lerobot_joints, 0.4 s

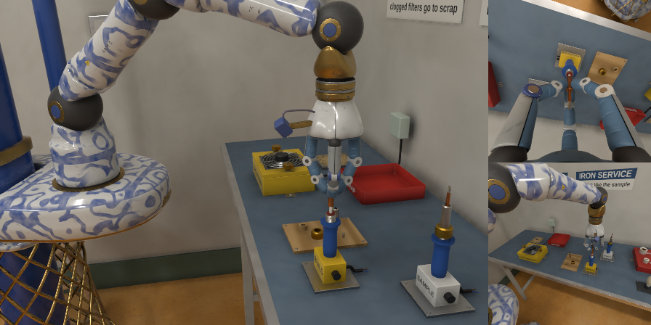R joints 20 43 1 65 -1 72 -109, 601 -194 175, -1 0 -100, 0 100 0, 6, tips 0 -12 146, 10 5 146, -9 5 147. Torso joints 511. Base. Camera 567 -866 474, -15 92 -35, 99 15 -5
{"j1.pos": 20.3, "j2.pos": 43.0, "j3.pos": 1.3, "j4.pos": 65.1, "j5.pos": -1.3, "j6.pos": 72.1, "j7.pos": -108.9, "grip.pos": 4, "thumb_x.pos": 0.0, "thumb_y.pos": -11.5, "thumb_z.pos": 146.0, "index_x.pos": 9.7, "index_y.pos": 5.5, "index_z.pos": 146.3, "middle_x.pos": -8.5, "middle_y.pos": 4.8, "middle_z.pos": 146.8, "t1.pos": 510.8, "forward.pos": 0.0, "left.pos": 0.0, "turn_left.pos": 0.0}

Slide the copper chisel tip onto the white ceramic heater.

{"j1.pos": 20.3, "j2.pos": 43.7, "j3.pos": 1.4, "j4.pos": 66.6, "j5.pos": -1.4, "j6.pos": 70.0, "j7.pos": -108.8, "grip.pos": 0, "thumb_x.pos": 0.0, "thumb_y.pos": -6.8, "thumb_z.pos": 143.5, "index_x.pos": 2.8, "index_y.pos": 1.7, "index_z.pos": 142.6, "middle_x.pos": -1.9, "middle_y.pos": 0.4, "middle_z.pos": 142.9, "t1.pos": 510.9, "forward.pos": 0.2, "left.pos": -0.1, "turn_left.pos": 0.0}
